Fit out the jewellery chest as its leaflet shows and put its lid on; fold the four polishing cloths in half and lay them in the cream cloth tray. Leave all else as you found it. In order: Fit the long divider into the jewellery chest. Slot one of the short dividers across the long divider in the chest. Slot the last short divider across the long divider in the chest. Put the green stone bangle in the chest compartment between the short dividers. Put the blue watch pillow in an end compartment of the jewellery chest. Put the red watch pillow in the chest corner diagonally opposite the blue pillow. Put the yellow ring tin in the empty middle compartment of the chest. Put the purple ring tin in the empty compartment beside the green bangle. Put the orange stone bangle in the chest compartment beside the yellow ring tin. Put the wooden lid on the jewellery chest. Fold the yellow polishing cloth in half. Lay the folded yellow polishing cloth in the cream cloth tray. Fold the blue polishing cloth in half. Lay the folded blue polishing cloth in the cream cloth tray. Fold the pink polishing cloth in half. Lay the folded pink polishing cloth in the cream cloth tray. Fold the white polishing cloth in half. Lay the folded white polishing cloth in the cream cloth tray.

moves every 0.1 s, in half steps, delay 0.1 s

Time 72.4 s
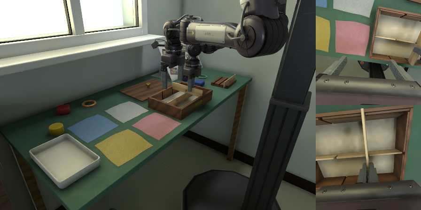C527 R544602495500600500565500576004e629519490 L517575452500600500559500580110e562515374

R502502498
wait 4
R502500500
hold
hold
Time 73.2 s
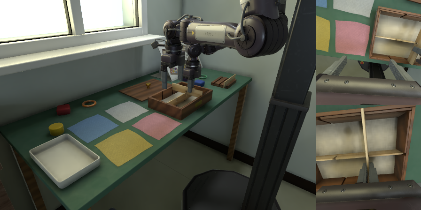C527 R543603495500600500565500576004e629519490 L517575452500600500559500580110e562515374

R502506500
R502512500
R502516500
R502518500
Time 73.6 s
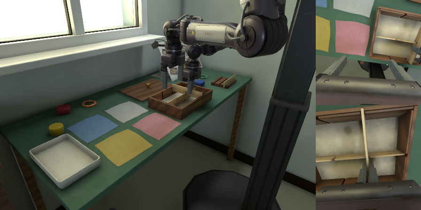C527 R543605495500600500565500576004e628519490 L517575452500600500559500580110e562515374

R502516500
R502514500
R502514500
R502512500
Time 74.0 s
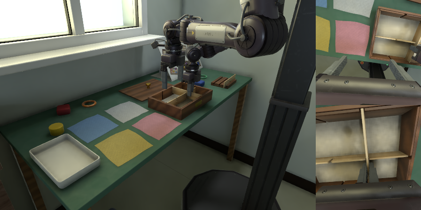C527 R543609495500600500565500576004e627519491 L517575452500600500559500580110e562515374

R502510500
R502508500
R502506500
R502504500
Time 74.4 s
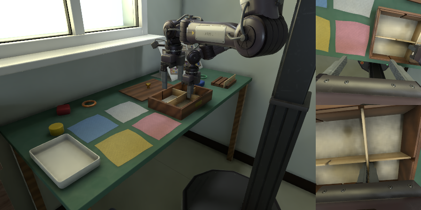C527 R543611495500600500565500576004e626519491 L517575452500600500559500580110e562515374

hold
hold
R502504500500500500520
hold
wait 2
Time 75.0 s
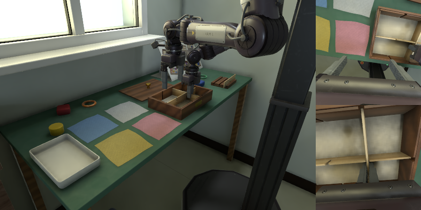C527 R543611495500600500565500576004e626519491 L517575452500600500559500580110e562515374

hold
hold
R502498498
hold
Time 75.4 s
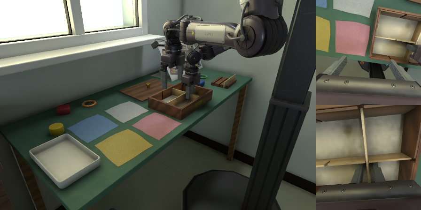C527 R543611496500600500565500576024e626519491 L517575452500600500559500580110e562515374

hold
hold
hold
R500460498 L492500487
R502422500 L484498475
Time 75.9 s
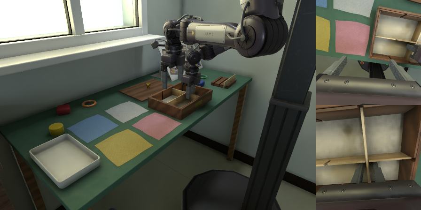C527 R544611495500600500565500576024e626519491 L517575452500600500559500580110e562515374

R509416506500496500500 L483498471
R520432511500490500500 L483500471
R534460526500482500500 L481500470
R548486540500472500500 L480498472
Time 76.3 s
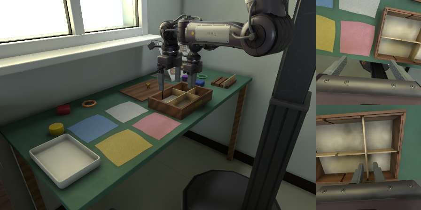C527 R545595497500600500562500578024e633518488 L513575446500600500559500580110e566514374

R555498548500466500500 L480498472
R555498548500466500500 L480498472
R555498548500466498500 L481500470
R557500546500466498500 L483500471
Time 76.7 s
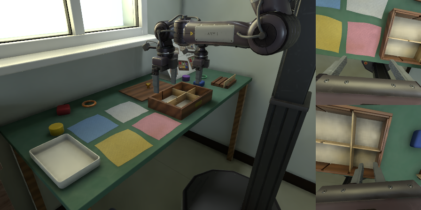C527 R556593506500600500542501591024e640516486 L508575440500600500559500580110e570514375

R555500546500466500500 L481500470
R555500548502468500500 L482500473
R555500548502468500500e521492510 L489500482
R557498548500466500500e518492511
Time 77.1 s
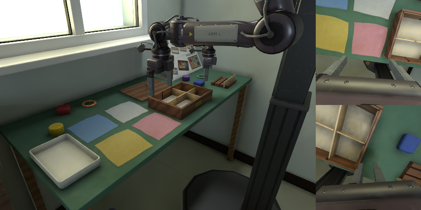C527 R568594517500600500518500598024e646514485 L504575434500600500559500580110e573513377

R555498548500466500500
R555500546500468500500
R555500546500468500500
R555500546500466498500
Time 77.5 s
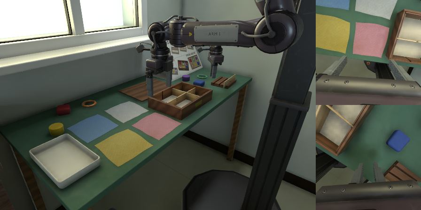C527 R580593528500600500492500600024e651512488 L503575433500600500559500580110e574513377

R555498546500466498500
R555498546500468500500
R557500548500468500500
R557500546500466500500
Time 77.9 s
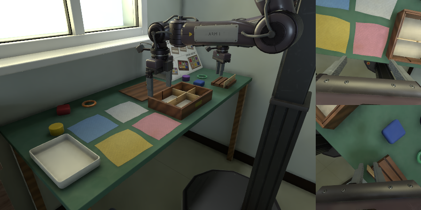C527 R592593538500600500467500594024e656508496 L503575433500600500559500580110e574513377

R555498546500466500500
R553498545500466500500e525474533
R553498545500468500500
R555498546500468500500
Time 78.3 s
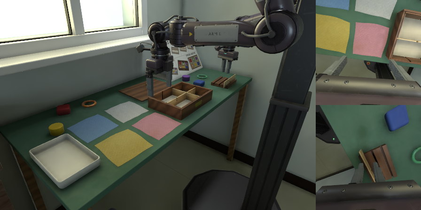C527 R605594549500600500444500583024e663502504 L503575433500600500559500580110e574514377

R555500546500466500500
R550504543502468500500
R536528530502478500500
R524550516500488500500
